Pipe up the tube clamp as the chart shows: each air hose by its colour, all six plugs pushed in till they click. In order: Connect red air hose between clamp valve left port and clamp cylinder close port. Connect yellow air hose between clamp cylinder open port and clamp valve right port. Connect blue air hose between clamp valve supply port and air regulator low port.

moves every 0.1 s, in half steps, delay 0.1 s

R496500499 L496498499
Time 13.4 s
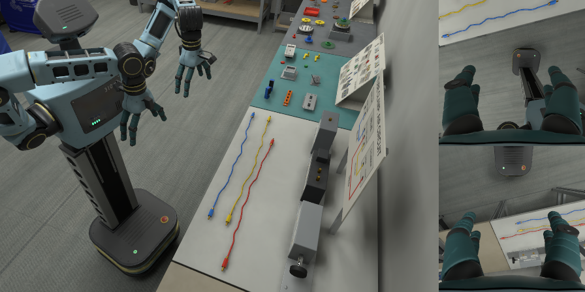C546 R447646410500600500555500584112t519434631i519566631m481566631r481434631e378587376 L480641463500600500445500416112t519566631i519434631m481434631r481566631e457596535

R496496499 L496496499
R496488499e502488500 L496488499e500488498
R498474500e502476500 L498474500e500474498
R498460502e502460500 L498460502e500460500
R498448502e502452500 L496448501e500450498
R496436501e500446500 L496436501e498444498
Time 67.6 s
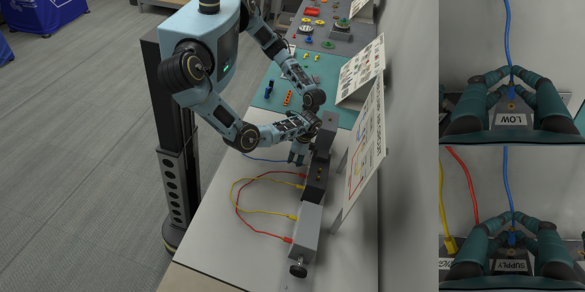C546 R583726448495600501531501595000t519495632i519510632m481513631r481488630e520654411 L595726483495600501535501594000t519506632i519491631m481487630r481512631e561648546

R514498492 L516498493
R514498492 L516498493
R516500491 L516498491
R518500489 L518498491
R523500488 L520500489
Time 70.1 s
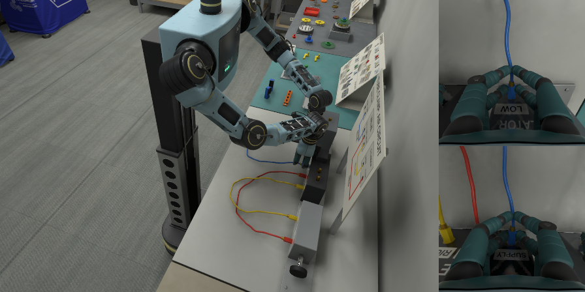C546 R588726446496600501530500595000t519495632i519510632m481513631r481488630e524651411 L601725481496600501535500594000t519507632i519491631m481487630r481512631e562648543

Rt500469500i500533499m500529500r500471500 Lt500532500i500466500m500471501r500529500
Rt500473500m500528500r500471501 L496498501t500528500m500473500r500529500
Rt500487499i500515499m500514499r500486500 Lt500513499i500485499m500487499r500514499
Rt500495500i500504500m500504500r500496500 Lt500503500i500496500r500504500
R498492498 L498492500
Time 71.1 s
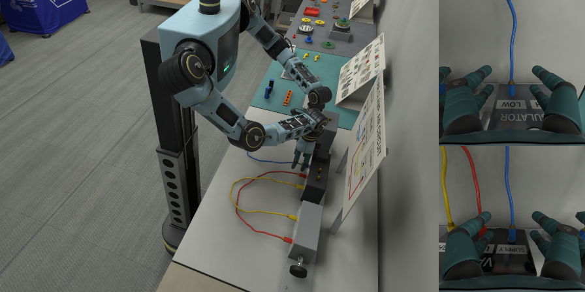C546 R587721447496600501530500595064t519460631i519540631m481540631r481459631e523652409 L599720482496600501535501594064t519540631i519460631m481460631r481540631e562647545

R414436503 L432436551
R400446502 L422444559
R400458502 L420458561
R408468502 L427468554
R424476502 L441476544
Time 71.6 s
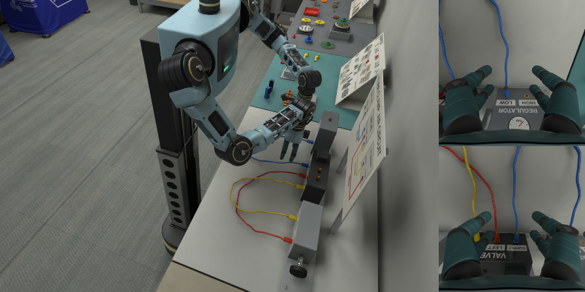C546 R571708447497600501530500595064t519460631i519540631m481540631r481460631e512659400 L586708492497600501535501594064t519540631i519460631m481460631r481540631e558640560

R439482501 L455480534
R457488500 L467486524
R470492499 L477490516
hold
hold
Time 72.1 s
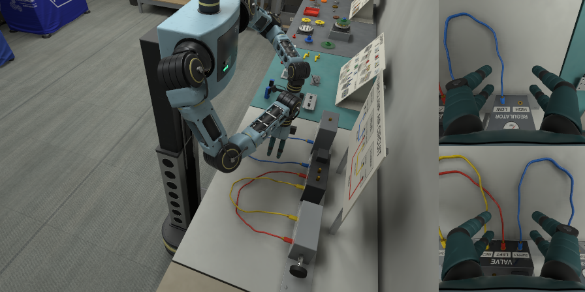C546 R559704448496600501530500595064t519460631i519540631m481540631r481460631e505662396 L577704499496600501535501594064t519540631i519460631m481460631r481540631e554634569

R496498499
L498498500
hold
hold
hold
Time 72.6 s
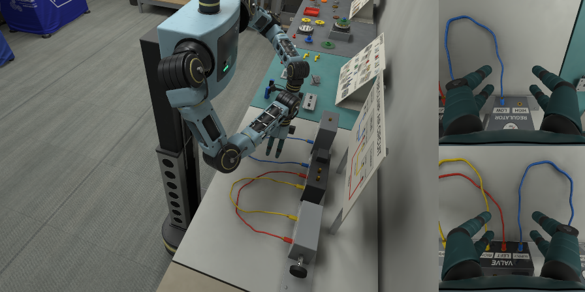C546 R559704448496600501530500595064t519460631i519540631m481540631r481460631e505662396 L577704499495600501535501594064t519540631i519460631m481460631r481540631e554633569

hold
hold
hold
hold
hold
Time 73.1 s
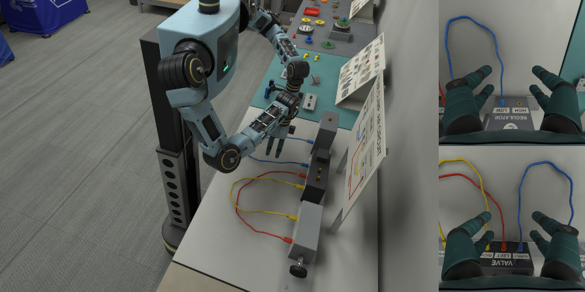C546 R559704448496600501530500595064t519460631i519540631m481540631r481460631e505662396 L577704500495600501535501594064t519540631i519460631m481460631r481540631e554633569

done
